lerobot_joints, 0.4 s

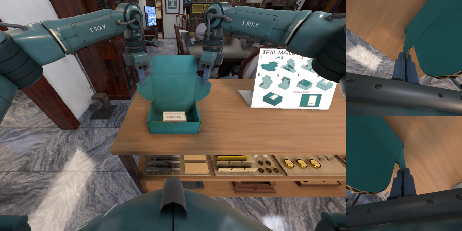R joints 113 19 -103 62 -70 96 -22, 566 -134 1008, 1 -1 -100, 89 -45 1, 2. L joints 108 20 -95 62 -76 99 -20, 566 128 1005, 2 0 -100, -89 -46 -1, 2. Torso joints 291. Base. Head 0 42. Camera 112 0 1226, 74 0 -67, 0 -100 0
{"right_j1.pos": 112.6, "right_j2.pos": 19.4, "right_j3.pos": -102.6, "right_j4.pos": 61.5, "right_j5.pos": -69.7, "right_j6.pos": 95.9, "right_j7.pos": -22.2, "right_grip.pos": 2, "left_j1.pos": 108.3, "left_j2.pos": 19.8, "left_j3.pos": -94.5, "left_j4.pos": 62.1, "left_j5.pos": -76.0, "left_j6.pos": 98.8, "left_j7.pos": -20.1, "left_grip.pos": 2, "t1.pos": 291.1, "forward.pos": 0.0, "left.pos": 0.0, "turn_left.pos": 0.0, "pan.pos": 0.0, "tilt.pos": 42.0}

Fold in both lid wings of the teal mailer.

{"right_j1.pos": 114.1, "right_j2.pos": 19.4, "right_j3.pos": -104.3, "right_j4.pos": 65.4, "right_j5.pos": -67.6, "right_j6.pos": 94.4, "right_j7.pos": 10.1, "right_grip.pos": 0, "left_j1.pos": 109.2, "left_j2.pos": 20.4, "left_j3.pos": -95.6, "left_j4.pos": 66.3, "left_j5.pos": -74.1, "left_j6.pos": 97.5, "left_j7.pos": 12.5, "left_grip.pos": 0, "t1.pos": 290.9, "forward.pos": 0.1, "left.pos": -0.2, "turn_left.pos": 0.0, "pan.pos": -0.1, "tilt.pos": 42.0}
